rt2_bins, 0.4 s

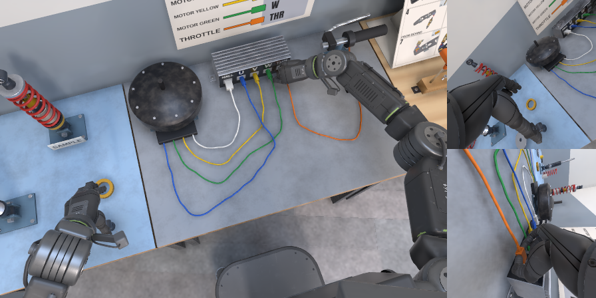R 701 -192 806, 58 3 -81, -1 100 2, 6, tips 15 26 90, 15 50 92, 6 38 52, -8 36 47, -18 35 43. L 392 347 1003, 0 0 -100, -100 0 0, 81, tips 13 10 103, 18 -89 104, 3 -90 105, -11 -90 102, -24 -88 86. Base. Camera 215 116 1678, 33 -7 -94, -28 -96 -3

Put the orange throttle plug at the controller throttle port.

0 131 127 127 127 130 128 255 128 128 128 128 128 128 128 128 128 128 128 128 128 128 128 128 128 128 128 128 128 0 128 128 128 128 128 128 128 128 128 128 128 128 128 128 128 128 128 128
